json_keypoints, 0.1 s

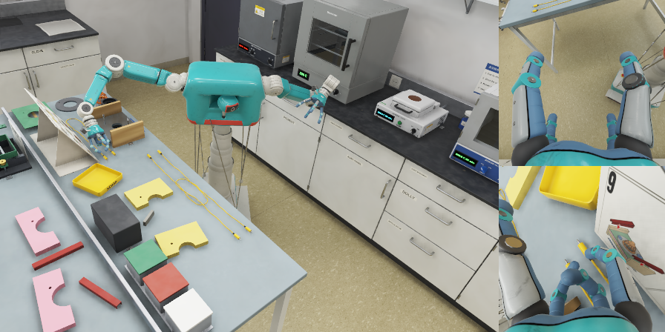R 411 -608 41, 56 40 -73, -60 -41 -69, 67, tips 0 -98 106, 15 0 123, 0 -17 79, -15 0 123. L 239 449 188, 51 -59 -62, -44 -80 40, 126, tips 0 73 123, 73 0 123, 0 -73 123, -73 0 123. Base. Camera 2009 -91 1214, -78 11 -61, 8 99 8
{"right": {"points": [344.5, -656.9, 127.8, 437.3, -590.4, 70.8, 385.3, -626.5, 10.7], "thumb": [0.0, -97.8, 105.7], "index": [14.9, 0.0, 122.9], "middle": [0.0, -17.1, 79.1], "ring": [-14.9, 0.0, 123.2]}, "left": {"points": [177.8, 519.7, 263.0, 207.5, 390.1, 217.8, 271.0, 507.6, 158.7], "thumb": [0.0, 72.7, 123.1], "index": [72.8, 0.0, 123.1], "middle": [0.0, -72.8, 123.1], "ring": [-72.8, 0.0, 123.1]}, "base": [0.0, 0.0, 0.000]}

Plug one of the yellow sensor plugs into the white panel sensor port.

{"right": {"points": [349.6, -659.5, 111.2, 439.1, -588.5, 54.1, 388.4, -626.8, -6.0], "thumb": [0.0, -98.0, 105.5], "index": [15.1, 0.0, 122.9], "middle": [0.0, -17.1, 79.0], "ring": [-14.8, 0.0, 123.5]}, "left": {"points": [178.2, 519.2, 263.1, 207.9, 389.6, 217.9, 271.5, 507.1, 158.8]}}
